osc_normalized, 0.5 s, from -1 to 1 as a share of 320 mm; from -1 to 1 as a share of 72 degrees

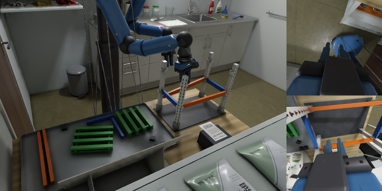R 594 -100 226, 14 13 -98, 26 95 16, 21. L 290 226 115, 25 -3 -97, -27 -96 -4, 29. Base. Camera 987 -937 730, -52 65 -56, 76 65 5

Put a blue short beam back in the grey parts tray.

[0.000, 0.000, 0.000, 0.000, 0.000, 0.000, 0.55, 0.000, 0.000, 0.000, 0.000, 0.000, 0.000, 0.37, 0.002, -0.066, -0.072]
